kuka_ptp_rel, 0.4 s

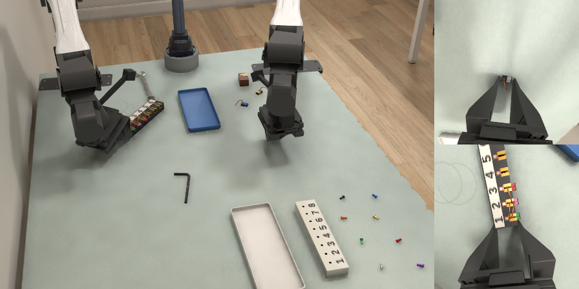R joints 12 35 90 70 73 43, 353 -160 16, -30 23 -92, 56 83 2, 40. L joints 15 35 84 63 90 20, 413 191 13, -2 0 -100, -10 99 0, 26. Camera 1439 -38 731, -81 8 -58, 11 99 -2

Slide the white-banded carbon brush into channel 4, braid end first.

R: GRIP(35.6)
L: PTP_REL {A1 0.07, A2 0.00, A3 -0.61, A4 1.34, A5 0.04, A6 -0.01}
